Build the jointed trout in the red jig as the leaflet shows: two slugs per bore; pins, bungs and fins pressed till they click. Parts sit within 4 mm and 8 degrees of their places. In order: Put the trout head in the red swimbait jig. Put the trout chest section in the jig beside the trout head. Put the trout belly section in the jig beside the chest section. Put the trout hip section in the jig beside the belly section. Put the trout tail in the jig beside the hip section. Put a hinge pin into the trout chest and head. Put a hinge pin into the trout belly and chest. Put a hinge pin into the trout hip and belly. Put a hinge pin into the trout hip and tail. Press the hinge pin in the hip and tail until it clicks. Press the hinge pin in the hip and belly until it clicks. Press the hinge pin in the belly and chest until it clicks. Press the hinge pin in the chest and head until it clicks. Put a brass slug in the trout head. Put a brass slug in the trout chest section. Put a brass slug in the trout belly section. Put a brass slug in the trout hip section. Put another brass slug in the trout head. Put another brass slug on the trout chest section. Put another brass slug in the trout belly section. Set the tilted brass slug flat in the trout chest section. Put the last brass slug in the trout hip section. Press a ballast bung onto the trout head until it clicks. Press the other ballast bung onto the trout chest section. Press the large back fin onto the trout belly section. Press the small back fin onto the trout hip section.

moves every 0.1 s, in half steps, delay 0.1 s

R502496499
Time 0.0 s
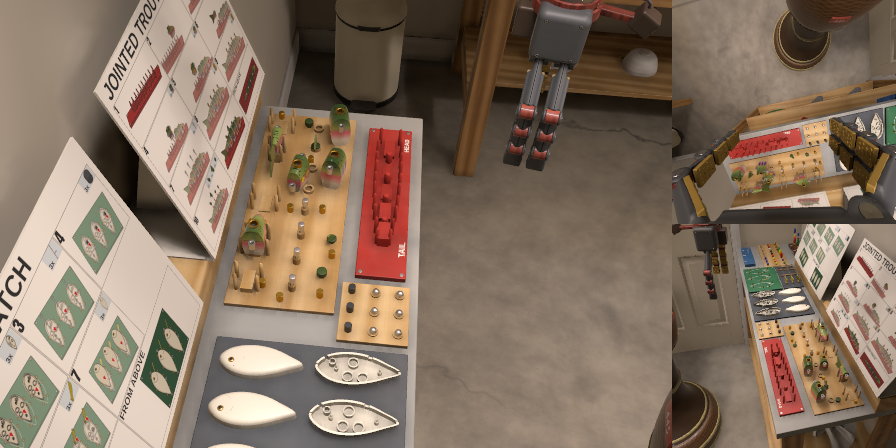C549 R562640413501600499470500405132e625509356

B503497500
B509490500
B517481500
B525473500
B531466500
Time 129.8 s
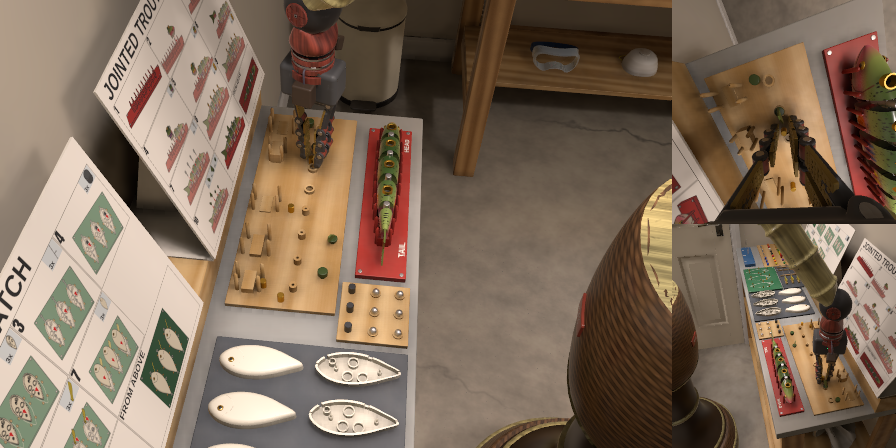C549 R496704470501600499593499462016e556558427

R501496497500500500484
hold
hold
hold
hold
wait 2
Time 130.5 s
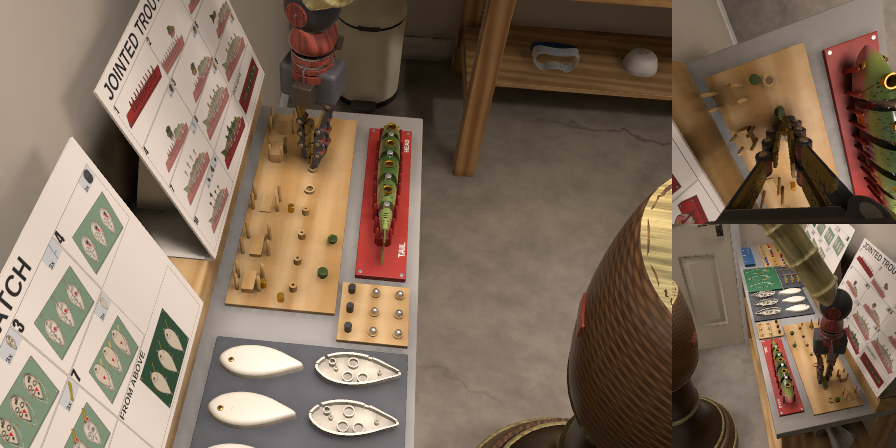C549 R496704470501600499593499462009e556558427

hold
R501492497
R501486497
R504476499
R510468499500498500500
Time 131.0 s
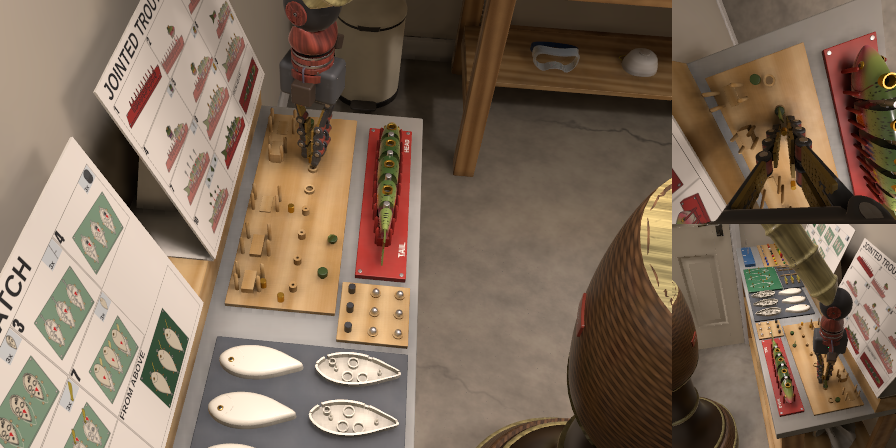C549 R496702470501600499593499462009e557557427

R524456502500494500500
R545444507500490500500
R570438511500484500500
R591442517499478498500
R598452518499476498500
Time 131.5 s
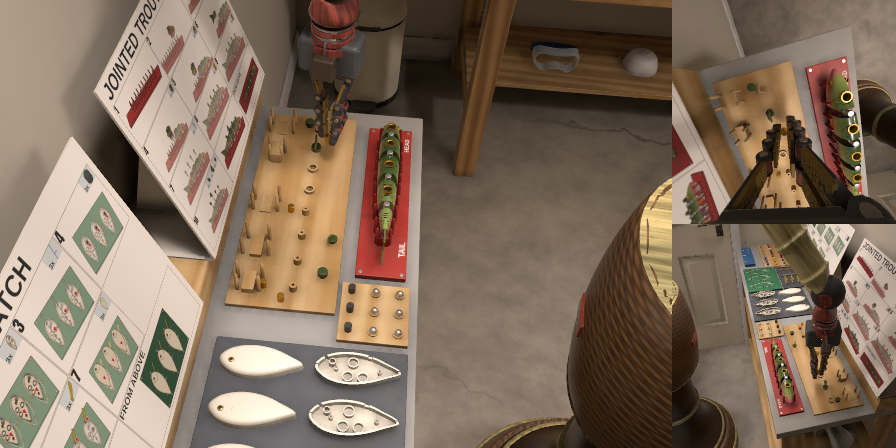C549 R508689472500600500596500471009e569543426

R595464517499478498500
R579482514501482496500
R556500510501486496500
R533516503501492497500
R515524499
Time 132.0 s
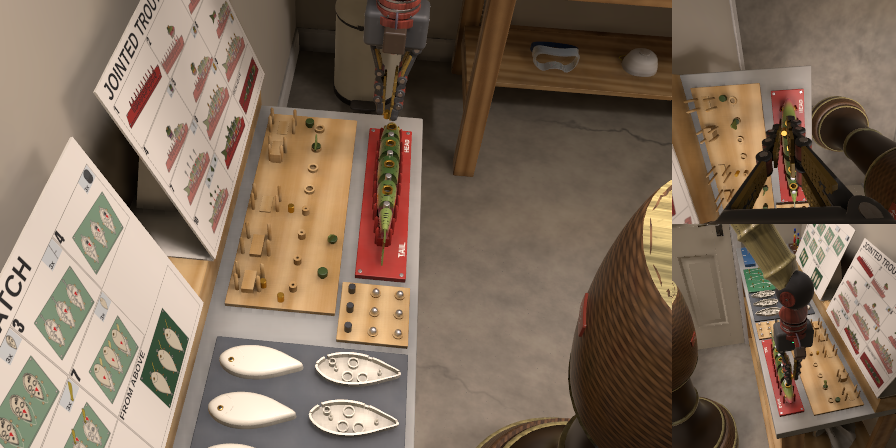C549 R528684476501600499599499487009e578537426

R503522497
R501516497
R502510499
R502506499
hold
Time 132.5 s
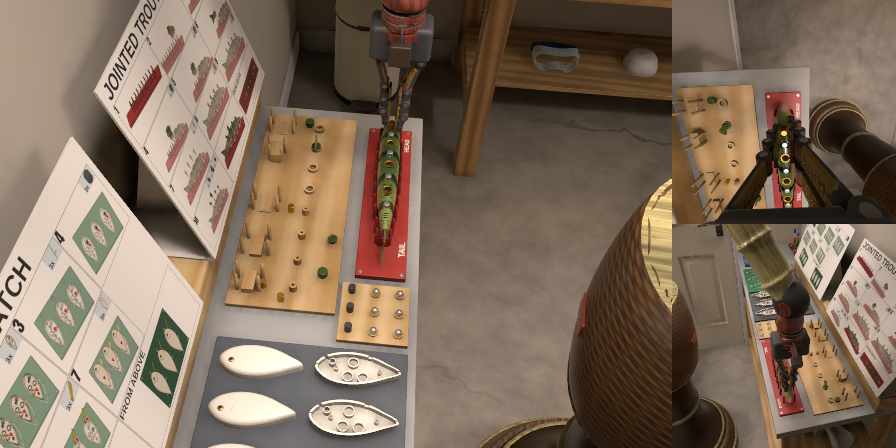C549 R529690476501600500599499488009e577540428

hold
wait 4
R502496495
hold
hold
hold
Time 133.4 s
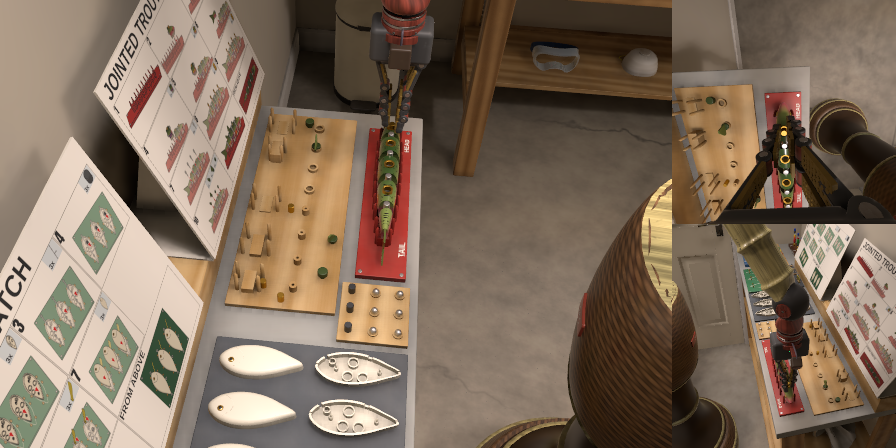C549 R529691476501600500599499488009e577540428

R501498497500500500510
R501498497500500500508
R501496497
hold
hold
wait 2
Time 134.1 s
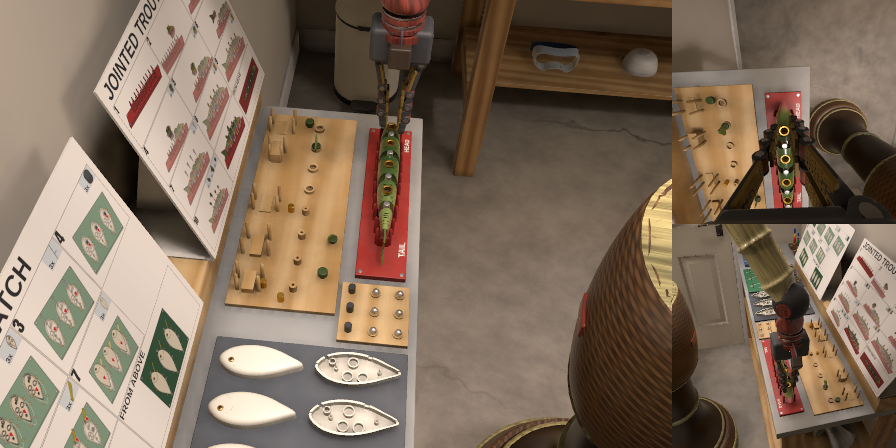C549 R529690476501600500599499488017e577540428

hold
R501490496
R497478491
R489468476500504500500
R478462455500508500500
R464470434500512500500
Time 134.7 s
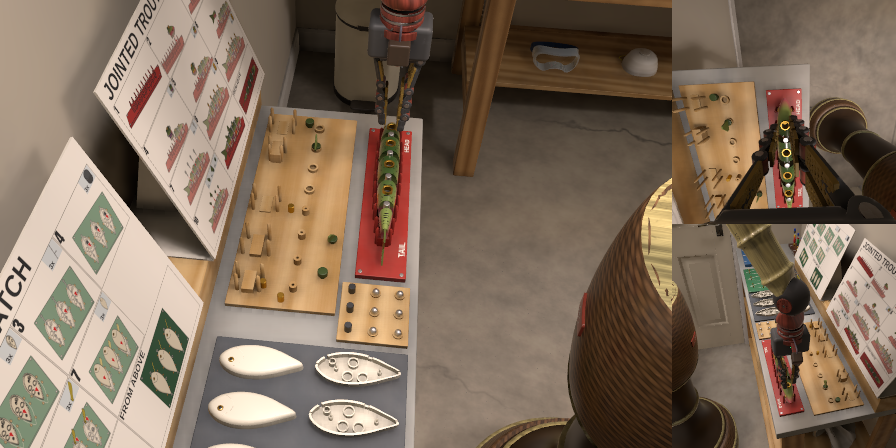C549 R528686473501600500599499486017e577536424

R455484414500516500500
R449498404500518500500
R446506402498518501500
R448512402498518501500
R449516404499518503500
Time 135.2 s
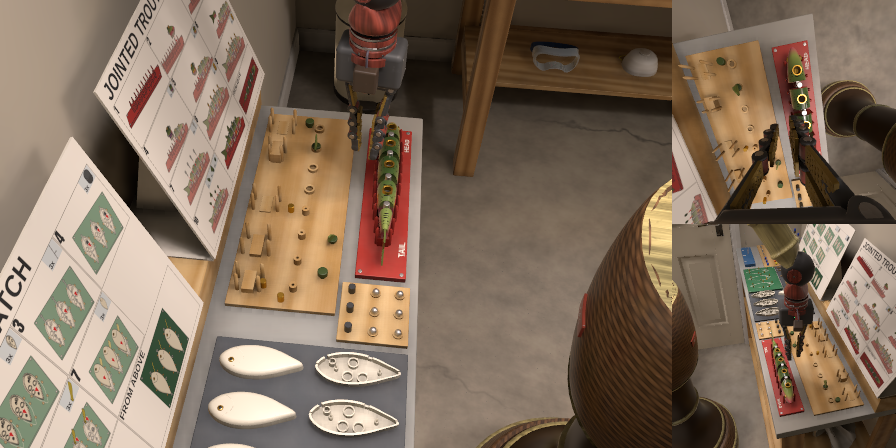C549 R515684452502600500596499473017e572535414

R449518404499518503500
R449518404498518501500
R449520404498518501500
R449520404498518501500
R449518404498518501500
